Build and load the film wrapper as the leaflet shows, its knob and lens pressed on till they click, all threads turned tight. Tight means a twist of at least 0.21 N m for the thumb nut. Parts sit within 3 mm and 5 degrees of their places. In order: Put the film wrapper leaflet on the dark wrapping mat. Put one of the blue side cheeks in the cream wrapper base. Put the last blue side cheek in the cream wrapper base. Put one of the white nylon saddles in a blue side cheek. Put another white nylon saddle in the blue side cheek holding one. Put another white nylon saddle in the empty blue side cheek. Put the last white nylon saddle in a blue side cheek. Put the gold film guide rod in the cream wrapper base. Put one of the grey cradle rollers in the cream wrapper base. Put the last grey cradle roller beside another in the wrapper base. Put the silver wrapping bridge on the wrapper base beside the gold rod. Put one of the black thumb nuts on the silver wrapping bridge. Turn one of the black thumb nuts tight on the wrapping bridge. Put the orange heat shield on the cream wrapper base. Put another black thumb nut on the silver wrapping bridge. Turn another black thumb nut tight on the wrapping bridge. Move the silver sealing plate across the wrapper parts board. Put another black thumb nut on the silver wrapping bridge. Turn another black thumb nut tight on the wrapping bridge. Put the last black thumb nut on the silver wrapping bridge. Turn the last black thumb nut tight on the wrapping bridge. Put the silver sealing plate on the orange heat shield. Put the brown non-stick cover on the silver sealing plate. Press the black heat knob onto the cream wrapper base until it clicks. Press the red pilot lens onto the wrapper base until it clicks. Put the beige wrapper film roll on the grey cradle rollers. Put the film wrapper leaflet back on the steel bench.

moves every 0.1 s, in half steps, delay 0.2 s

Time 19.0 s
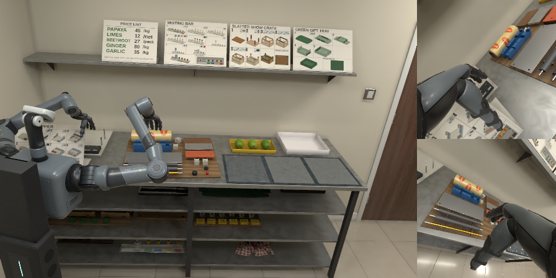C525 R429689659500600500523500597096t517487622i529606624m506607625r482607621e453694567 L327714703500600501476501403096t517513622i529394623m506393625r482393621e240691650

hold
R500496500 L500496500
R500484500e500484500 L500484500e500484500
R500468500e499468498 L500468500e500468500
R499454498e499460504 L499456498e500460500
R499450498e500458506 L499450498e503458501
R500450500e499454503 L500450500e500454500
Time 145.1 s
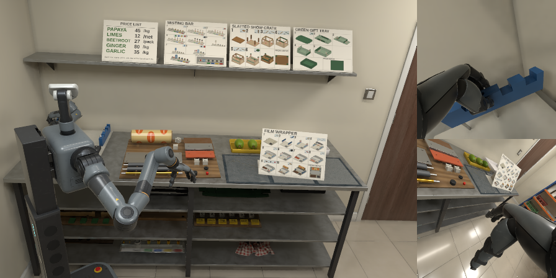C525 R475734610500600500579500561096t517487622i529606623m506607625r482607621e428718514 L233748802477594525597521509018t516471623i525436624m506436624r486458556e277722702

L498496501
L499498498500502500500
L499498496
L499498496
hold
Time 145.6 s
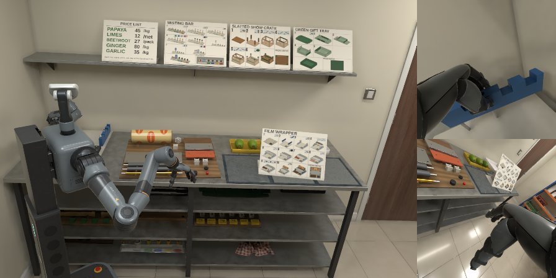C525 R475734610500600500579500561096t517487622i529606623m506607625r482607621e428718514 L233748803477594525597521509018t516471623i525436624m506436624r486458556e277722703

Lt505468487m500514494
hold
hold
L500500498
L500502498
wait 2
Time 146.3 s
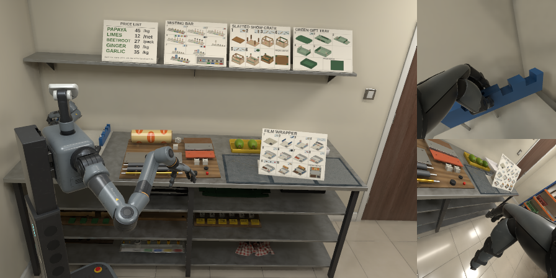C525 R475734610500600500579500561096t517487622i529606623m506607625r482607621e428718514 L233749802477594525597521509018t517471623i525436624m506436624r486458556e277722703

hold
L500498498502498500500
L500498498502496500500
hold
L500496500502498499500
hold
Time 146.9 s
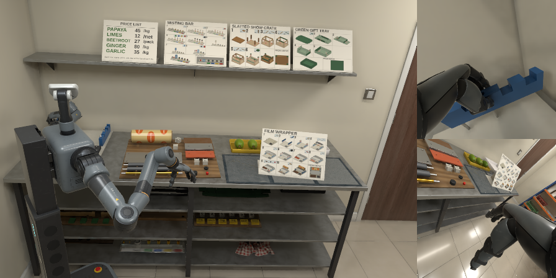C525 R475734610500600500579500561096t517487622i529606623m506607625r482607621e428718514 L233749802477594525597521510018t517471623i525436624m506436624r486458556e277722703

L500494498502502500500
L502494499502504500500
L501496496
L500496498502502499500
L500496498502502499500
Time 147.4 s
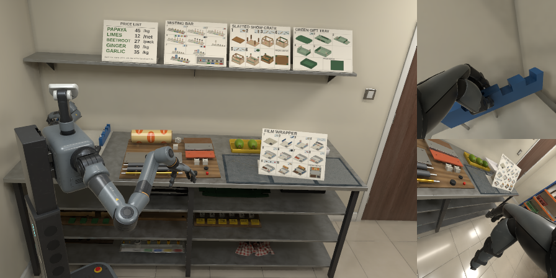C525 R475734610500600500579500561096t517487622i529606623m506607625r482607621e428718514 L233749802477594527597521510018t517471623i525436624m506436624r486458556e277723702

hold
L500496498502500500500
L500496500502498500500
L500498500502496500500
hold
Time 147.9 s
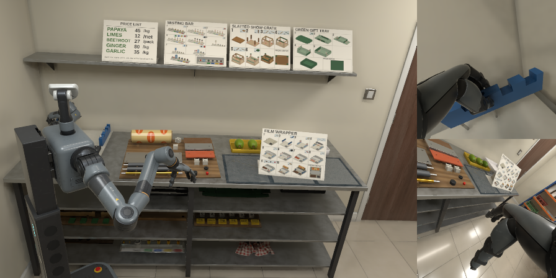C525 R475734610500600500579500561096t517487622i529606623m506607625r482607621e428718514 L233749802478593529598520509018t517471623i525436624m506436624r486458556e276723701

hold
hold
L502508499
L502522499
L500536498
L500542500
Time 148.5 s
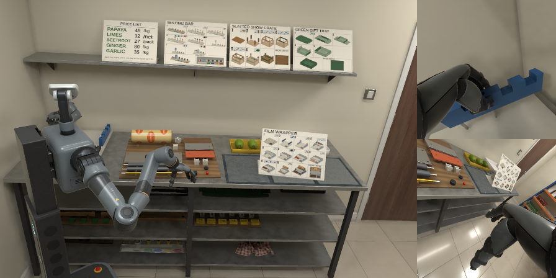C525 R475734610500600500579500561096t517487622i529606623m506607625r482607621e428718514 L233750802478593529597520511018t517471623i525436624m506436624r486458556e277723702

L500542500
L500538498500500500500
L500528498
L500518500
hold
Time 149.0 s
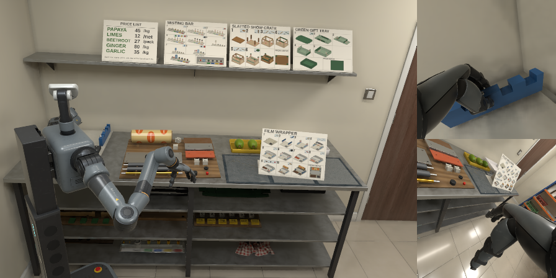C525 R475734610500600500579500561096t517487622i529606623m506607625r482607621e428718514 L233761802478593528597520511018t517471623i525436624m506436624r486458556e279726701

hold
L500498498
hold
L500500500t504475491i499511496m500511496
Lt501491498i500504499m500504499
Lt500501500i500499500m500499500
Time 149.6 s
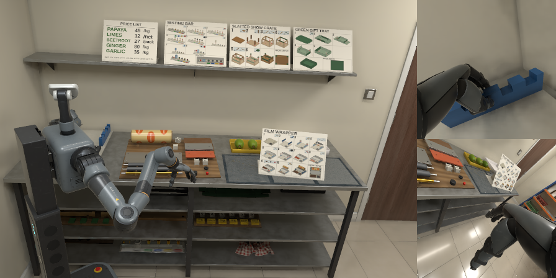C525 R475734610500600500579500561096t517487622i529606623m506607625r482607621e428718514 L233764802478593528597520511018t517471623i525436624m506436624r486458556e279727701

Lt500501500i500499500m500499500
Lt500501500i500498500m500498500
Lt500502500i500498500m500498500
Lt500506500i501494500m500494500r500501502
Lt500507500i501494500m500494500r500501505
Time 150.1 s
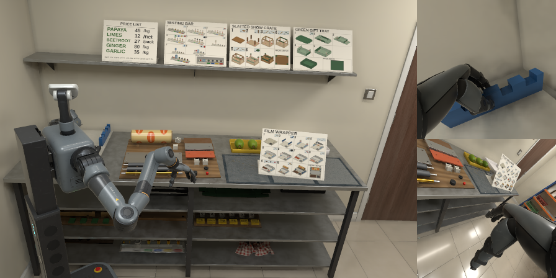C525 R476734610500600500579500561096t517487622i529606623m506607625r482607621e428718514 L233764802478593528597520511024t516473624i525433624m506433624r486458556e279727701

Lt500504500i500496500m500496500r500501505
Li500499500m500499500r500501505
Lr500501505
Lr500501505
hold
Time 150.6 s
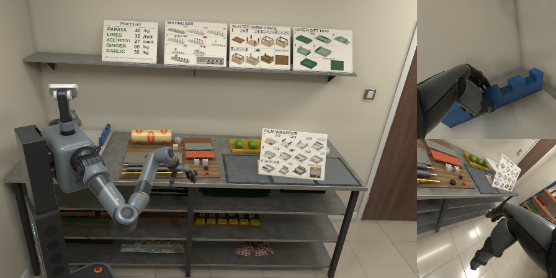C525 R476734610500600500579500561096t517487622i529606623m506607625r482607621e428718514 L233764802478593528597520511035t516479624i526428624m506428624r487459562e279727701

hold
L500486498e490494500
L500472500
L500456500
L500446498
